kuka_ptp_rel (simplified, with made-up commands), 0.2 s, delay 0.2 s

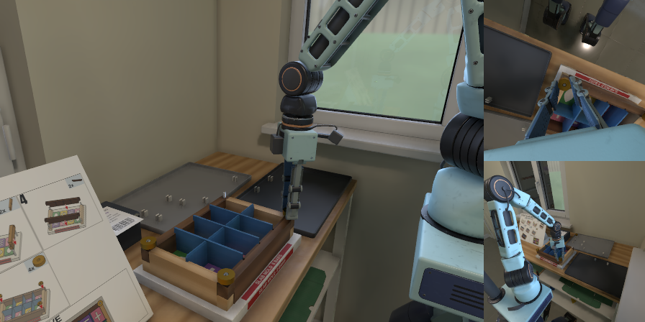R joints -47 14 -46 134 17 37 131, 358 25 883, 0 1 -100, -60 80 0, 28. Torso joints 302. Base. Camera 128 668 1237, 45 -82 -35, -87 -49 2

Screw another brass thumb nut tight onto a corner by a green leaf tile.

PTP_REL {A1 0.53, A2 0.06, A3 0.34, A4 0.09, A5 0.42, A6 -0.22, A7 -0.89}
GRIP(37.7)
